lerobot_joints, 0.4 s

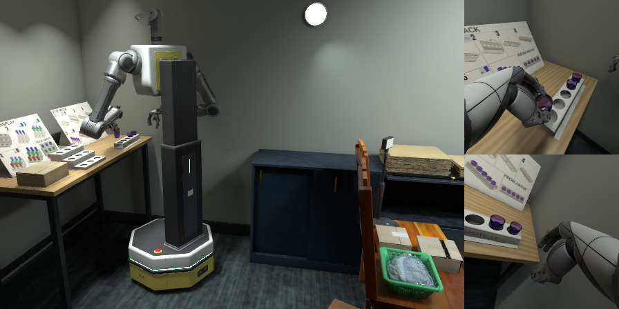R joints -17 33 -27 124 -12 -54 45, 446 -293 110, 21 0 -98, 98 -1 21, 53, tips 13 16 134, 26 85 135, 7 85 135, -11 44 71. L joints 5 31 -51 122 7 -52 67, 451 32 132, -5 -54 -84, -99 14 -3, 33, tips 14 -25 134, 26 -74 135, 7 -74 135, -11 -47 60. Torso joints 881. Base. Camera -1585 1520 665, 56 -78 -28, -81 -59 1
{"right_j1.pos": -16.5, "right_j2.pos": 33.2, "right_j3.pos": -27.2, "right_j4.pos": 124.0, "right_j5.pos": -11.6, "right_j6.pos": -53.6, "right_j7.pos": 44.9, "right_grip.pos": 51, "right_thumb_x.pos": 12.9, "right_thumb_y.pos": 16.1, "right_thumb_z.pos": 134.2, "right_index_x.pos": 25.9, "right_index_y.pos": 85.5, "right_index_z.pos": 134.9, "right_middle_x.pos": 7.1, "right_middle_y.pos": 85.4, "right_middle_z.pos": 135.0, "right_ring_x.pos": -10.7, "right_ring_y.pos": 43.8, "right_ring_z.pos": 71.1, "left_j1.pos": 4.9, "left_j2.pos": 31.3, "left_j3.pos": -51.1, "left_j4.pos": 122.2, "left_j5.pos": 6.8, "left_j6.pos": -52.0, "left_j7.pos": 67.0, "left_grip.pos": 32, "left_thumb_x.pos": 14.4, "left_thumb_y.pos": -24.8, "left_thumb_z.pos": 133.9, "left_index_x.pos": 25.8, "left_index_y.pos": -74.0, "left_index_z.pos": 135.4, "left_middle_x.pos": 7.0, "left_middle_y.pos": -74.3, "left_middle_z.pos": 135.0, "left_ring_x.pos": -10.7, "left_ring_y.pos": -46.9, "left_ring_z.pos": 60.3, "t1.pos": 880.6, "forward.pos": 0.0, "left.pos": 0.0, "turn_left.pos": 0.0}

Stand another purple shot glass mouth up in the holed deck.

{"right_j1.pos": -16.6, "right_j2.pos": 33.2, "right_j3.pos": -27.2, "right_j4.pos": 124.0, "right_j5.pos": -11.6, "right_j6.pos": -53.5, "right_j7.pos": 44.9, "right_grip.pos": 51, "right_thumb_x.pos": 13.0, "right_thumb_y.pos": 16.6, "right_thumb_z.pos": 133.5, "right_index_x.pos": 25.9, "right_index_y.pos": 85.6, "right_index_z.pos": 134.9, "right_middle_x.pos": 7.1, "right_middle_y.pos": 85.4, "right_middle_z.pos": 135.0, "right_ring_x.pos": -10.7, "right_ring_y.pos": 43.8, "right_ring_z.pos": 71.1, "left_j1.pos": 10.9, "left_j2.pos": 17.7, "left_j3.pos": -53.3, "left_j4.pos": 111.4, "left_j5.pos": 2.0, "left_j6.pos": -56.2, "left_j7.pos": 68.4, "left_grip.pos": 17, "left_thumb_x.pos": 16.4, "left_thumb_y.pos": -54.9, "left_thumb_z.pos": 125.0, "left_index_x.pos": 23.7, "left_index_y.pos": -57.1, "left_index_z.pos": 131.4, "left_middle_x.pos": 5.8, "left_middle_y.pos": -59.4, "left_middle_z.pos": 130.0, "left_ring_x.pos": -10.7, "left_ring_y.pos": -47.0, "left_ring_z.pos": 60.3, "t1.pos": 880.5, "forward.pos": 0.0, "left.pos": 0.0, "turn_left.pos": 0.0}
